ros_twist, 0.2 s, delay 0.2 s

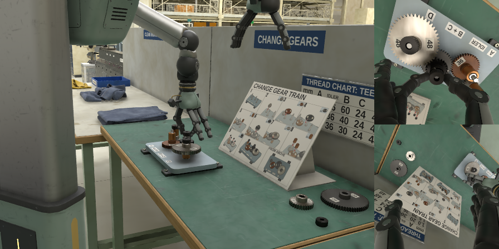R 376 -397 422, 0 0 -100, 0 100 0, 126, tips 0 -75 145, 23 74 147, 0 74 147, -23 74 147. L 443 -138 107, 1 0 -100, 30 95 0, 22, tips 0 21 144, 23 -86 142, 0 -19 146, -23 -86 142. Base. Camera -683 -658 450, 88 41 -25, 42 -91 2

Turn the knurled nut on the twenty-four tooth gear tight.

right_twist: {linear: {x: 0.000, y: 0.000, z: 0.000}, angular: {x: 0.00, y: 0.00, z: 0.00}}
right_gripper: {position: 0.126}
right_thumb: {thumb_x: 0.000, thumb_y: 0.000, thumb_z: 0.000}
right_index: {index_x: 0.000, index_y: 0.000, index_z: 0.000}
right_middle: {middle_x: 0.000, middle_y: 0.000, middle_z: 0.000}
right_ring: {ring_x: 0.000, ring_y: 0.000, ring_z: 0.000}
left_twist: {linear: {x: 0.003, y: 0.000, z: -0.001}, angular: {x: 0.01, y: 0.00, z: 1.91}}
left_gripper: {position: 0.024}
left_thumb: {thumb_x: 0.000, thumb_y: 0.000, thumb_z: 0.000}
left_index: {index_x: 0.000, index_y: 0.000, index_z: 0.000}
left_middle: {middle_x: 0.000, middle_y: 0.000, middle_z: 0.000}
left_ring: {ring_x: 0.000, ring_y: 0.000, ring_z: 0.000}
cmd_vel: {linear: {x: 0.000, y: 0.000}, angular: {z: 0.00}}
